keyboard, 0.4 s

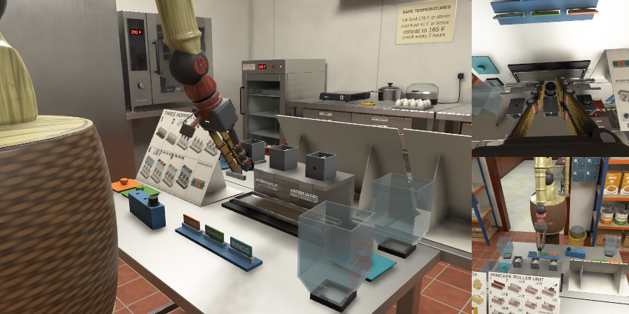R 6 238 895, 38 85 36, -67 -1 74, 24. Base. Camera 435, 0 24 97, 100 2 0

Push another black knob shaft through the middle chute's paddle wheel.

> d14 f4 w8 q1 l1 x9
